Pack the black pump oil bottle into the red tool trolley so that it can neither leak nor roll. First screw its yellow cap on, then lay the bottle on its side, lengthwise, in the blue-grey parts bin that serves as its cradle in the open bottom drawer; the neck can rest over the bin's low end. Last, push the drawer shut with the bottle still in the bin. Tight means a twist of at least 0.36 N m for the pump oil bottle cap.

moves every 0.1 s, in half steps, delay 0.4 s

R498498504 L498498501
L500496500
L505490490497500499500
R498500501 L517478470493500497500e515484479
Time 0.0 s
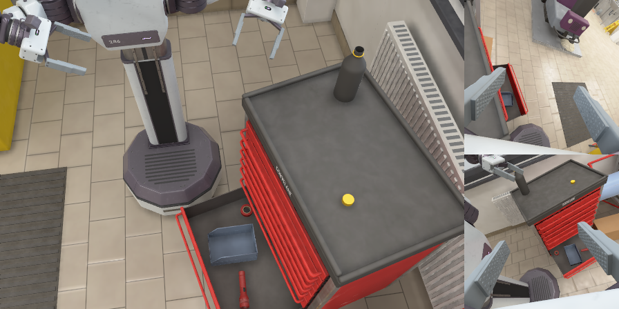C559 R405697447585552506505504400104e299702456 L513721472467553422406474522104e539717581

L532464442487500494500e523474462
L546454413482500495500e532468442
L559452388480496494500e537468424
L574456367477492493500e539472409
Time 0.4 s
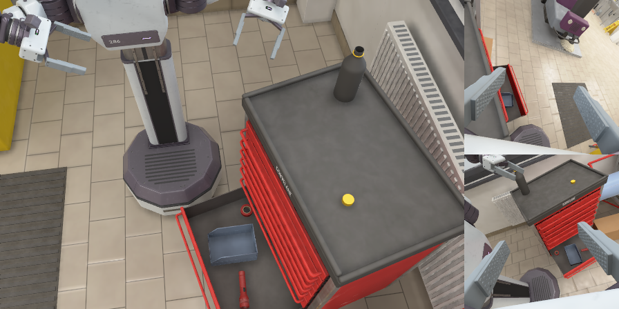C559 R405697448585552506505504400104e299702456 L514720471467553422406474522104e539717581

L588470348477488493500e539482394
L603492331477482493500e537496379
L616526326482474495500e531514371
L626564329487468494500
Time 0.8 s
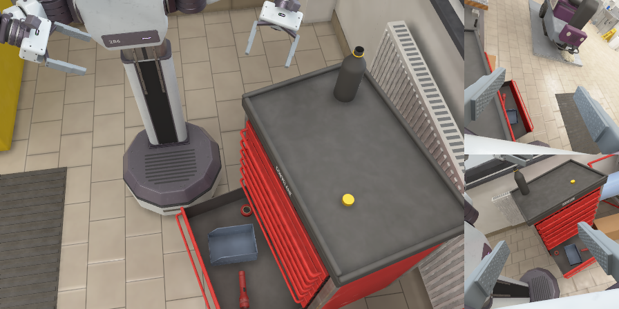C559 R405697447585552506505504400104e299702456 L524712453469545416405480524104e545711570

L633606344494462494500
Re503500498 L633646367500458493500e505568385
L629674401509458492500e495580399
L616696437515458490500e486592416
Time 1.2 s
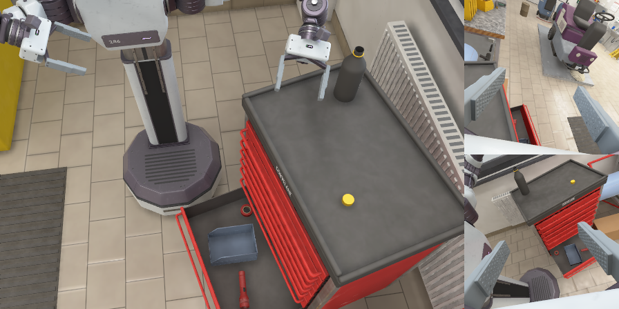C559 R405697447585552506505504400104e299702456 L547715416484534407402486512104e553711541

L600694467518460491500
L578686492519464493500
L560654509519472493500e479568464
L540614517516480495500
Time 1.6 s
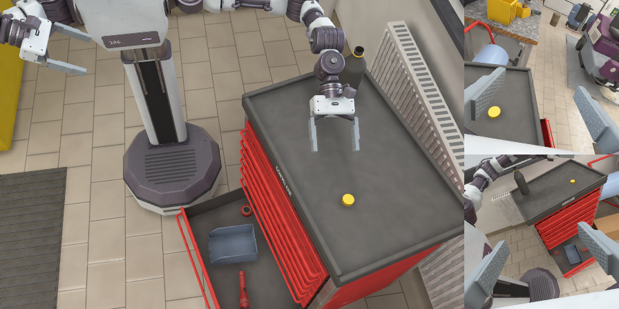C559 R405697447585552506505504400104e299702456 L572747394509539408401491486104e553725522

L521570515509488496500
L508528509
hold
hold
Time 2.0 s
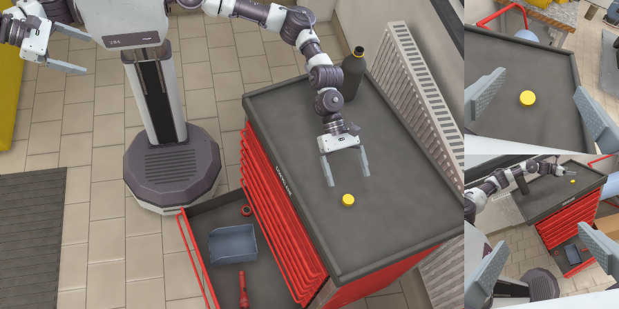C559 R405697447585552506505504400104e299702456 L585779394528549417406498467104e550738515

hold
hold
hold
hold
L495494503
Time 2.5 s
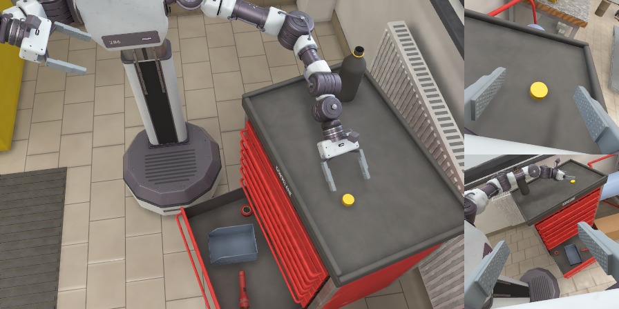C559 R405697447585552506505504400104e299702456 L587783395530550419406500465104e549739514

hold
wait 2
L498510494500500500481
L500524486500500500463
L500534481
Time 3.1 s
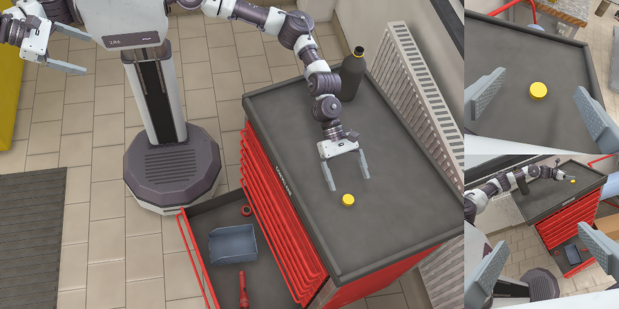C559 R405697447585552506505504400104e299702456 L586782395530550419406500465104e549739514

L501534483500500500460
L502530484500498500466
L503528486499498498472
L500528488
L501526490
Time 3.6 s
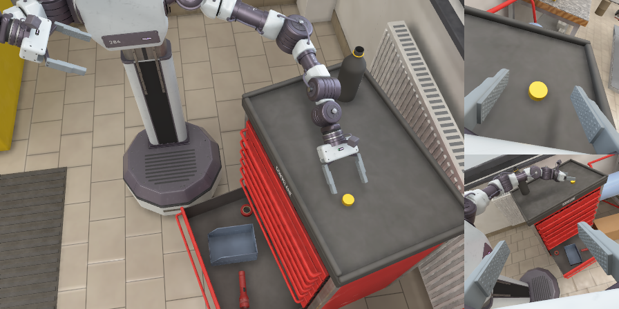C559 R405697447585552506505504400104e299702456 L587787392530550419406500465089e548742511

L502526492502500499500
L502522492
L500514496
hold
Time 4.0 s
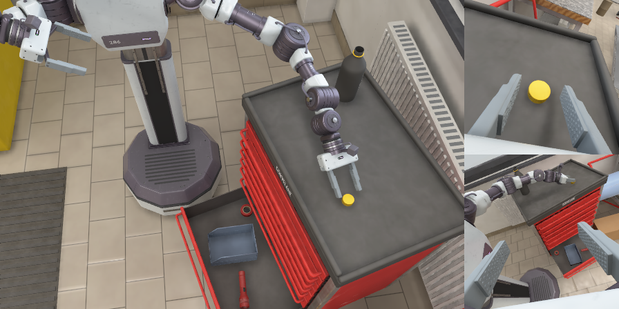C559 R405697447585552506505504400104e299702456 L587794389531550419407500465052e544746505

hold
L498496504500500500460
L498496504500500500460
L497496502500500500460
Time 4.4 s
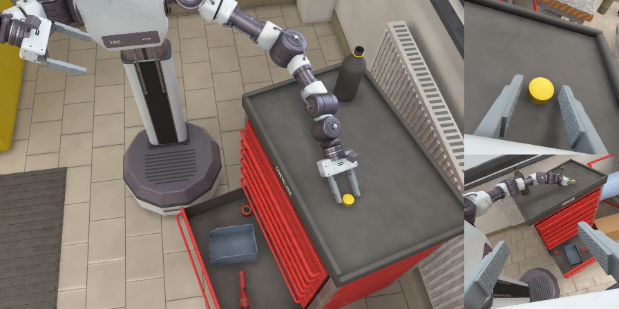C559 R405697447585552506505504400104e299702456 L588798387531550419406500465052e543748503

L497498502500500500460
L497498502500500500465
hold
hold
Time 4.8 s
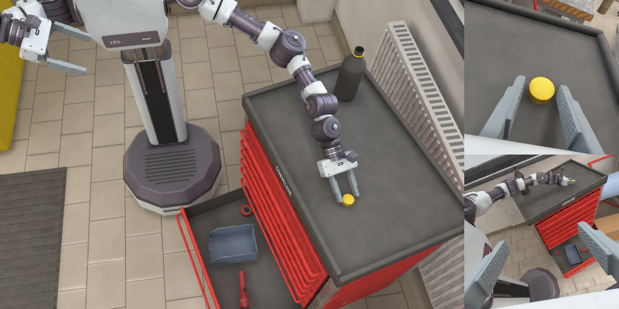C559 R405697447585552506505504400104e299702456 L588798387531550419406500465038e543748503

hold
hold
hold
L495474508
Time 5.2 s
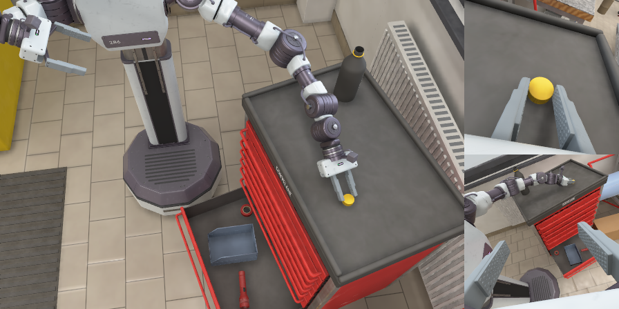C559 R405697447585552506505504400104e299702456 L588798387531550419406500465034e543748503

L493446514
L493414523
L491400534498498501500
L493398552498494501500
L493408571500492500500
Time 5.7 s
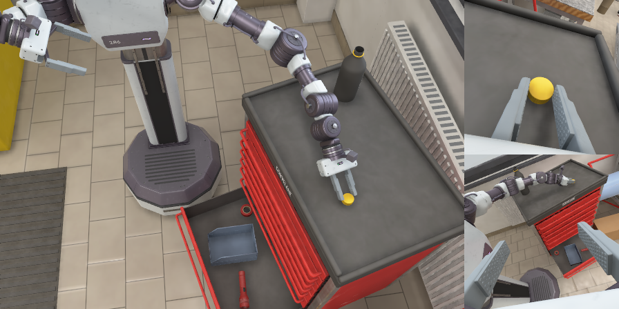C559 R405697447585552506505504400104e299702456 L588794388531550419407500464033e545746505

L498422589500488500500
L501434602500484500500
L503444608500482500500
L503450612500480500500
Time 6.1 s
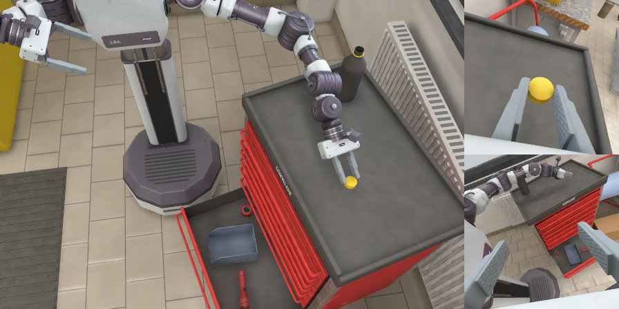C559 R405697447585552506505504400104e299702456 L587776397534550420408500461033e550736517

L504456614500480500500
L505458615501480502500
L505458615501480502500
L504458617500478500500
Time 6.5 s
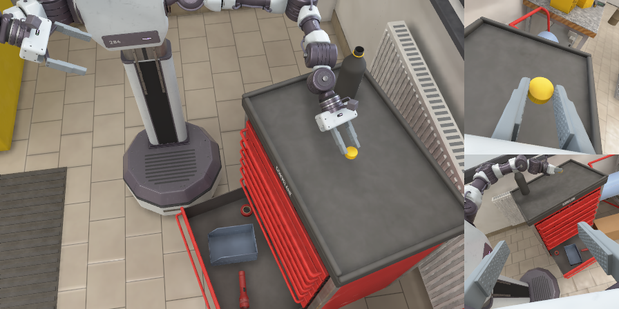C559 R405697448585552506505504400104e299702456 L587764417543550424413500451033e554719534

L504460617500478500500
L505458615500478500500
L506458617500478500500
L505458618500480500500e451436565
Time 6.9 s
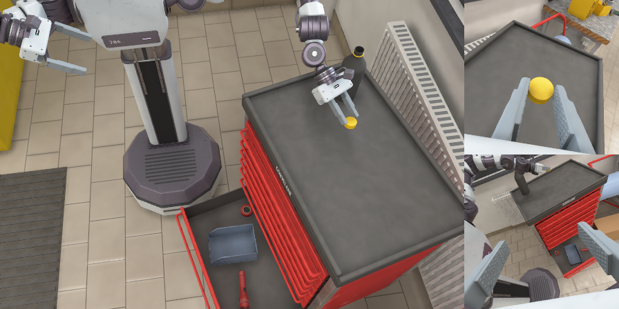C559 R405697447585552506505504400104e299702456 L588756439553550431421500439033e550697549

L505458618500480500500e446442568
L505458618501478502500e442444566
L504458617501478502500e439448561
L504460614500478500500e433452559
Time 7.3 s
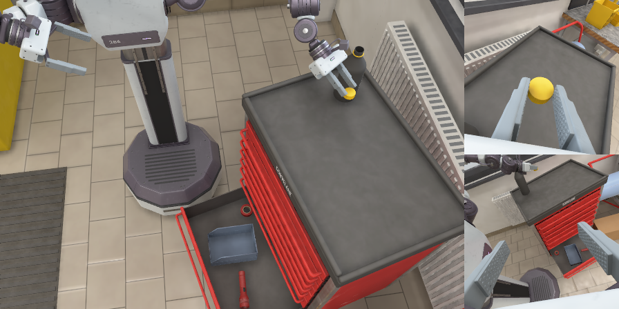C559 R405697447585552506505504400104e299702456 L589749461562550439430500429033e542682561

L505462611500480500500
L502464603500482500500
L502468589500484500500e449486550
L501476568500488500500e465506546
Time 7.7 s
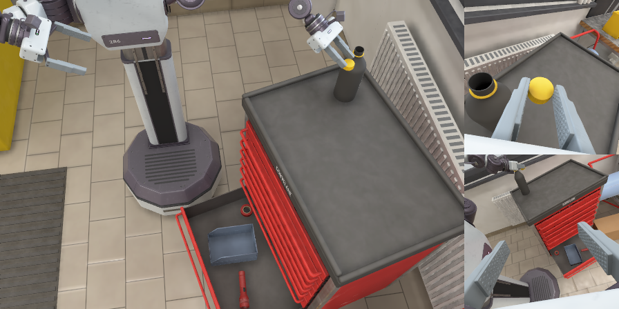C559 R405697447585552506505504400104e299702456 L590741483570550449441500420033e529672574

L503486541500492500500e482512528
hold
hold
hold
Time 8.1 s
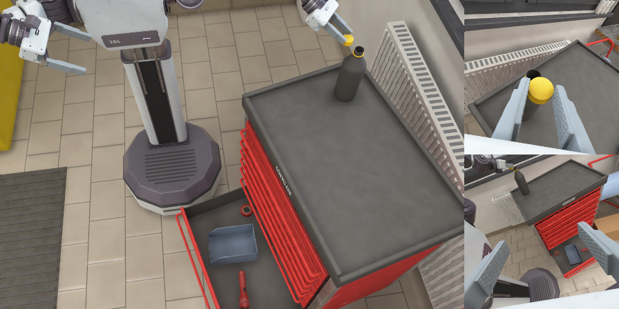C559 R405697448585552506505504400104e299702456 L591735501575550456450500414033e519669585

hold
hold
hold
L497498507
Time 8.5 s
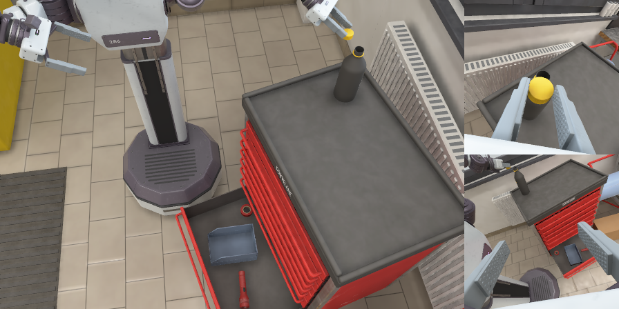C559 R405697447585552506505504400104e299702456 L591734502575550457451500413033e518669586

hold
hold
hold
L505500497496500493500
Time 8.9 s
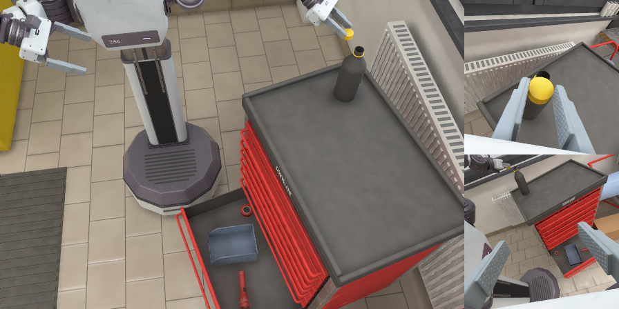C559 R405697448585552506505504400104e299702456 L591734503575550457451500413033e517670587

L512500492492500484500
L519502485487500475500
L522504483483500470500
L524506482482500469500
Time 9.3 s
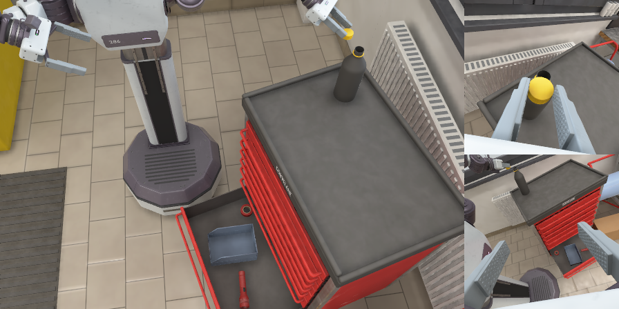C559 R405697447585552506505504400104e299702456 L592734503576549457451500413033e518671587

L522504483482500469500
L517502486485500474500
L511502491489500479500
L506504494
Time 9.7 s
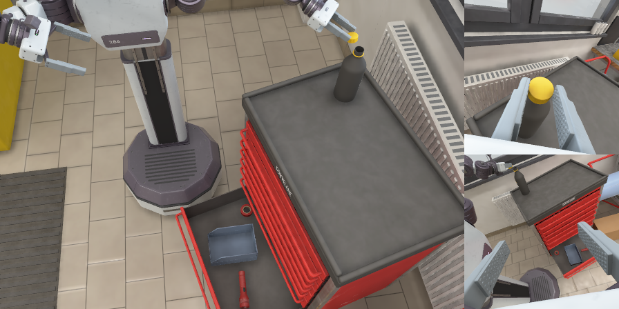C559 R405697447585552506505504400104e299702456 L596735499583530453451500413033e524690593

L502510496
L502510499
L502508499
L503504501
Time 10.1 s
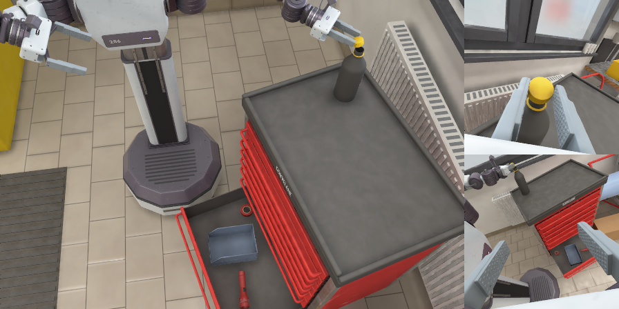C559 R405697447585552506505504400104e299702456 L599737497586514451451500413033e526712596

L504502500
L504500500502500503500
L503500498505500511500
L502502496511500521500
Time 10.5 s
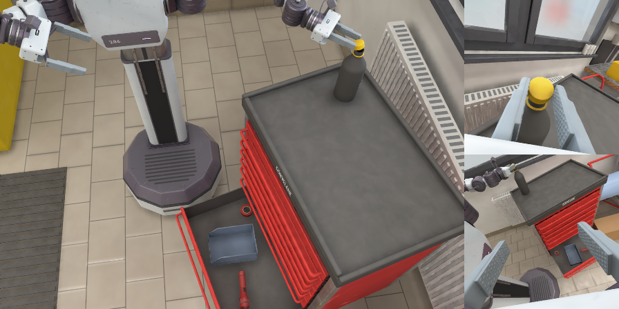C559 R405697447585552506505504400104e299702456 L600739496586514451451500413033e527714595

L502506496517500530500
L502508499520500535500
L501508502519500533500
L500508504516498528500
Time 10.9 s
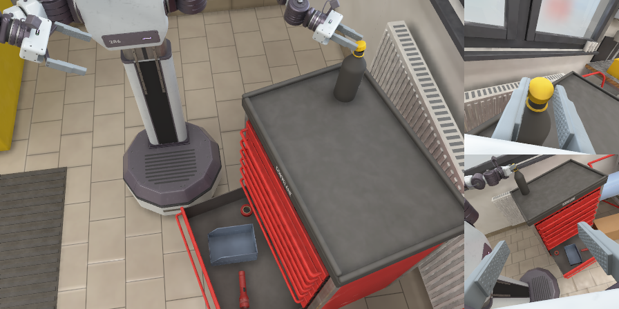C559 R405697448585552506505504400104e299702456 L601739495585519451450500413033e528711594

L499508506511498521500
L497506507
L494504506502500503500
hold
